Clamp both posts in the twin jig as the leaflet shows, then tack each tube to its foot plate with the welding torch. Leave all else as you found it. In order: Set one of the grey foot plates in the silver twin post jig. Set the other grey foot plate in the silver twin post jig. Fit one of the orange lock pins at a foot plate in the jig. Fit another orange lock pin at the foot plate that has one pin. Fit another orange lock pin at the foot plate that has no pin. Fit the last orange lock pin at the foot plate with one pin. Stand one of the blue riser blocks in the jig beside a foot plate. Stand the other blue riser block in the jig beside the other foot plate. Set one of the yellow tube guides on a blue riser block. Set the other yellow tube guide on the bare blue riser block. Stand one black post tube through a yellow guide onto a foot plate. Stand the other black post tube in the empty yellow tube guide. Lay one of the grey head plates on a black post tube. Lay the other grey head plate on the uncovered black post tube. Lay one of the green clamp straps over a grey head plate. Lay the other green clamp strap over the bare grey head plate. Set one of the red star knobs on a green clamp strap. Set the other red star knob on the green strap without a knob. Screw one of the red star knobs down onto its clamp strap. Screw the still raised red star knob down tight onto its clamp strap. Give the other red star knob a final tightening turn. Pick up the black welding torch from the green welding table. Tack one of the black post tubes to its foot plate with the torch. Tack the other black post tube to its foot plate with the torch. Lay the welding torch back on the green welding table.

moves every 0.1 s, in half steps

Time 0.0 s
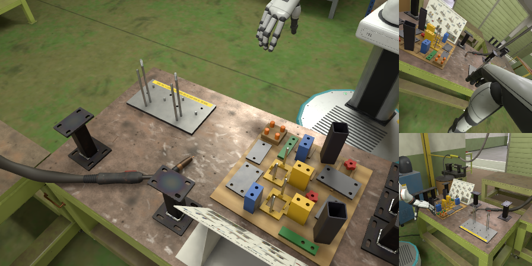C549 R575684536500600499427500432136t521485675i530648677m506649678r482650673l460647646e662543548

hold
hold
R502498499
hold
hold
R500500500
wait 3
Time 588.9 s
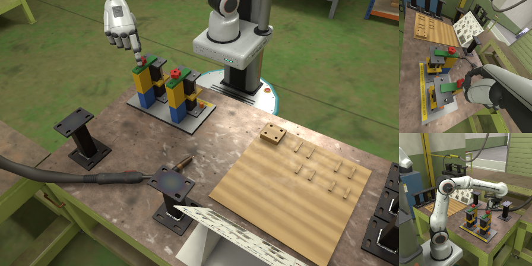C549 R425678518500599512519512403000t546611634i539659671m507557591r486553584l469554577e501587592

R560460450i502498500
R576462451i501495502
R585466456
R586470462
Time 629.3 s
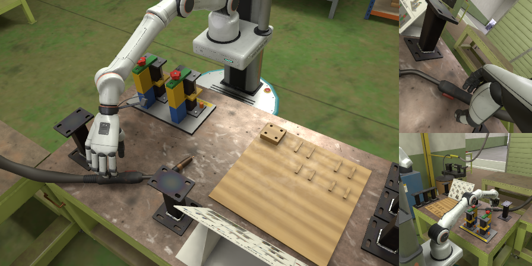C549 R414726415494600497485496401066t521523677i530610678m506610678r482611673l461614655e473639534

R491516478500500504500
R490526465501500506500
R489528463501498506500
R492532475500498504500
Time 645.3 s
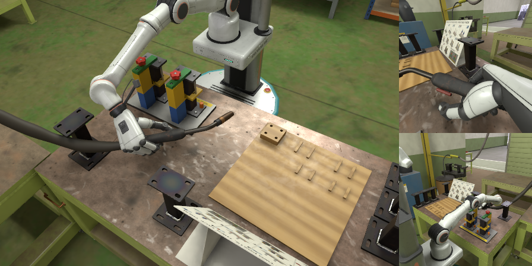C549 R453725431560579510511504401004t571517671i528549650m509537625r489534611l474540596e467645535

Rt504503499i500498499m501499496r500500498
Rt504502499i500497498m501499495
Rt504502499m502498494
Rt504501499
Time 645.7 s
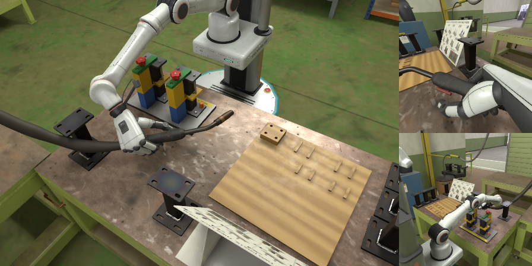C549 R453725431560579510511504401001t576520669i528549651m510537623r489534611l474540596e467646535

Rt504501499m501499495l503501498
Rt504501499
Rt504501498m500499496
Rt500488499i500501502m498508502r499507503l501505501
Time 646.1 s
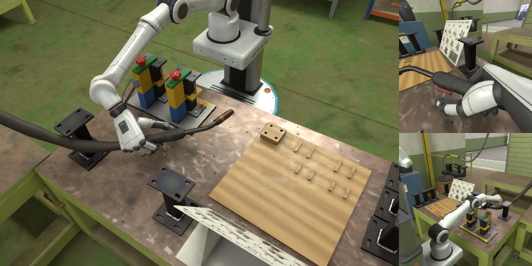C549 R453725431560579510511504401000t582522668i528549650m511537622r489534610l475540595e467646535

Rt503500498i500498495m498506501r499504499l501504499
Rt503502499i499496493m497500494r500500493l501502497
Rm497496489r500497490l501500493
Rt503503499i499496497l502500494
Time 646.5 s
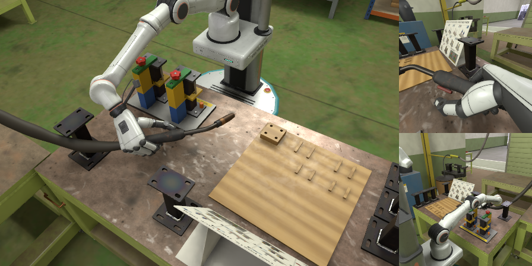C549 R453725431560579510511504401002t585521666i527548647m507540621r488536608l473542594e467646535

Rt503501499r500499496
Rt504501498m498500496
Ri500497498m498500496
Rt503501498r500500498
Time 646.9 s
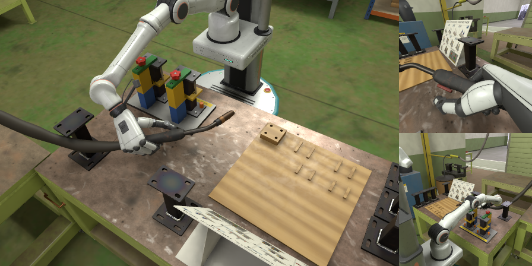C549 R453725431560579510511504401000t589522664i527548647m505539618r488536606l473541593e467646535

Rt503501498i500497497
Rt503500499
Rt503500499l502501498
Rt503500499
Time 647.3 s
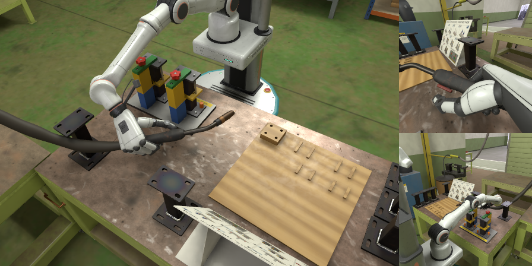C549 R453725431560579510511504401000t592522663i528547646m505539617r488536606l473541593e467646535

Rt500489500i500501503m503507502r500507502l501505501
Rt503501498i500498494m503504497r500504498l502503497
Rt503503498i499496492m504500493r501501494l503502495
Rt503506498i499494491m504496487r501498491l503501493
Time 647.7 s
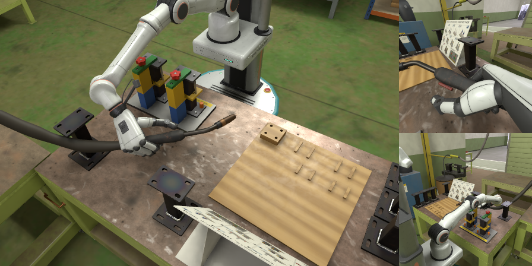C549 R453725431560579510511504401003t596521661i528548644m508543617r488539605l473543593e467646535

Rt503503499i499496497m504497488r500499494l502501495
Rt503501499m503498488r500501497
Rt503501498m499499490l501502498
Rt503501498
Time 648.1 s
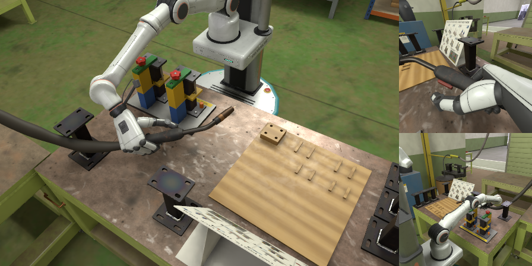C549 R453725431560579510511504401000t599524659i527546643m511539608r489538600l474542589e467646535

Rt503501498
Rt503500498
Rt503500498m500500493r500501500
Rt503501499
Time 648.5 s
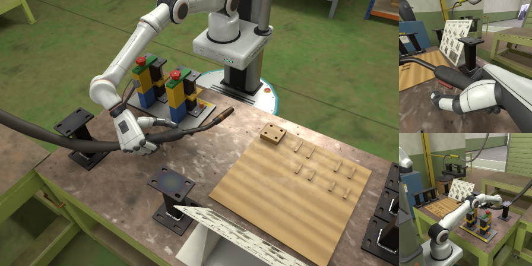C549 R453725431560579510511504401000t603524657i527546643m509539608r489538600l474542589e467646535

Rt503501499
Rt502501499
Rt501500499
Rm500499492r500501501l501502498
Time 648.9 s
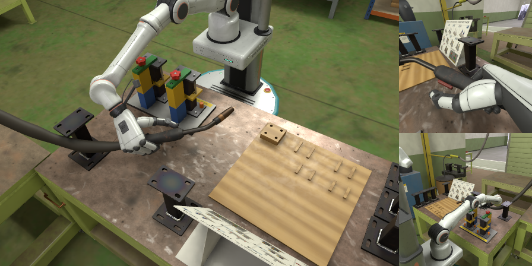C549 R453725431560579510511504401000t606525655i527546643m510539608r489538600l474542589e467646535

hold
hold
hold
Rr500501500
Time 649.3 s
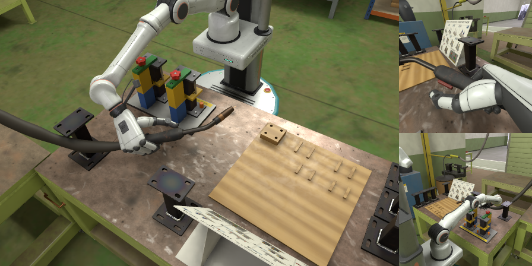C549 R453725431560579510511504401000t606525655i527546643m510539608r489538600l473542589e467646535

Rr500501499
Rr500501498
hold
Rr500501499
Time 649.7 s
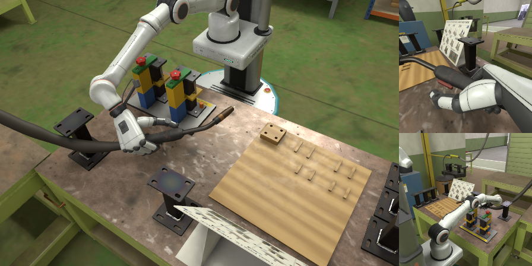C549 R453725431560579510511504401000t606525655i527546643m510539607r489539599l473542589e467646535

Rm500500492
Rr500501500
R501492502497500499500l501502498
R504482498495496503500i500498498
